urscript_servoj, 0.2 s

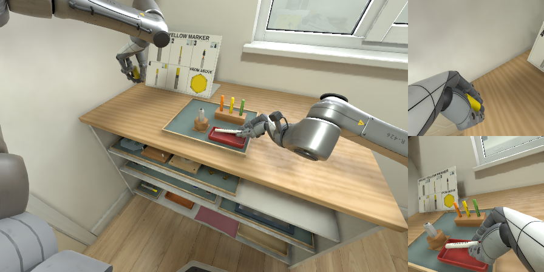R joints 61 55 -49 125 -136 60 -68, 566 -5 59, 13 76 -64, 99 -16 0, 1, tips 17 38 134, 17 62 135, 7 49 68, -11 46 60. L joints 123 62 -126 91 97 -91 129, 678 431 163, 0 0 -100, 2 -100 0, 13, tips 16 -35 134, 26 -64 136, 6 -64 135, -11 -47 60. Torso joints 472. Base. Camera 136 20 417, 72 18 -68, 24 -97 0
servoj([1.0703, 0.9541, -0.8572, 2.1760, -2.3668, 1.0514, -1.1835]) # right
rq_move(254) # right
set_thumb([0.017, 0.038, 0.134]) # right
set_index([0.017, 0.062, 0.135]) # right
set_middle([0.007, 0.049, 0.068]) # right
set_ring([-0.011, 0.046, 0.060]) # right
servoj([2.1418, 1.0885, -2.2008, 1.5963, 1.6968, -1.5937, 2.2560]) # left
rq_move(224) # left
set_thumb([0.016, -0.035, 0.134]) # left
set_index([0.026, -0.064, 0.136]) # left
set_middle([0.006, -0.064, 0.135]) # left
set_ring([-0.011, -0.047, 0.060]) # left
set_torso([0.472])
set_base([0.000, 0.000, 0.0000])

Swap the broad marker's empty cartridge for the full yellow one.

servoj([1.0387, 0.9462, -0.8596, 2.1746, -2.4024, 1.0254, -1.1737]) # right
set_thumb([0.017, 0.048, 0.131]) # right
set_index([0.019, 0.052, 0.132]) # right
set_middle([0.007, 0.048, 0.068]) # right
rq_move(255) # left
set_thumb([0.010, -0.051, 0.129]) # left
set_index([0.024, -0.054, 0.133]) # left
set_middle([0.006, -0.058, 0.132]) # left
set_base([0.000, 0.000, -0.0002])
